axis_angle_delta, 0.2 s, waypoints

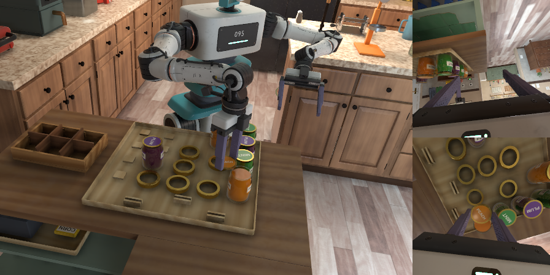R 565 -366 1027, -1 0 -100, -28 96 1, 62. L 477 36 1048, 60 -64 -47, 73 69 0, 128. Base. Camera 1176 -938 1636, -66 52 -54, 58 81 8

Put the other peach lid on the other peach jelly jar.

right position: 2.9 1.8 -0.2; rotation: -0.54 -0.83 0.11 0.3; gripper: 5.8
left position: 0.0 0.0 0.0
base: 0.0 0.0 0.0
